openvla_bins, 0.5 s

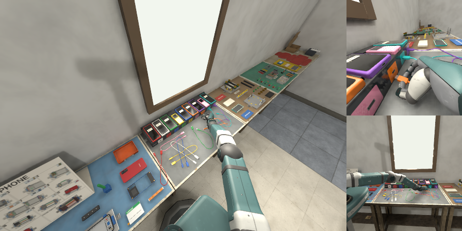R 287 4 1078, -45 -5 89, 80 -47 37, 5, tips 18 32 106, 18 60 108, 6 44 73. Base. Head 52 50. Camera 826, 0 -64 -77

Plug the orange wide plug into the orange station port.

128 129 129 128 128 128 0 128 129 128 128 127 127 128 128 126 128 128 128 128 128
